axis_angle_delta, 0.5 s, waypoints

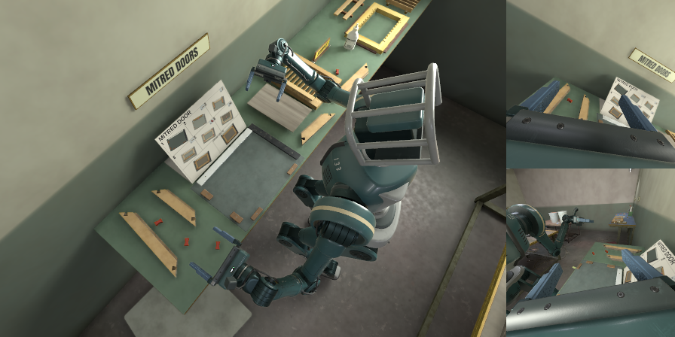R 456 -144 311, -12 98 -14, 97 14 18, 110. L 385 435 271, 98 -18 -7, -16 -96 24, 110. Base. Camera 200 527 1131, 17 -41 -90, -91 -42 1

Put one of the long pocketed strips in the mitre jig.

right position: -0.1 0.0 0.1; rotation: -0.03 -0.65 -0.76 0.1
left position: -0.1 0.0 0.0; rotation: -0.27 -0.93 0.25 0.1
base: 1.7 0.0 1.1
